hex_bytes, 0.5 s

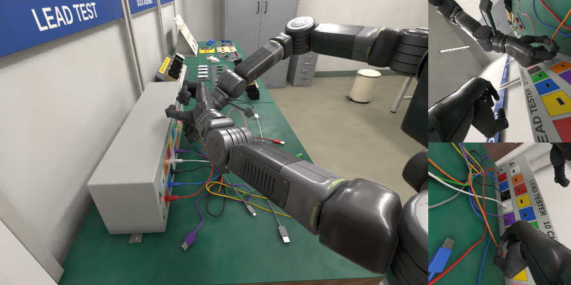R -79 413 618, -41 89 17, -57 -11 -82, 0, tips 18 38 107, 19 50 108, 7 44 65, -10 42 58, -22 41 53. L -108 224 511, -91 -2 42, -41 22 -88, 10, tips 18 -29 106, 17 -65 108, 6 -43 74, -10 -41 66, -22 -39 60. Base. Camera 431, -1 56 83, 100 2 0

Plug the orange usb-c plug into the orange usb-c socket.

81C8577E978E7FD661FFF800800800800800800800800800800800800800800800800800800800800800E6D800800800800800800800800800800800800800800800800800800
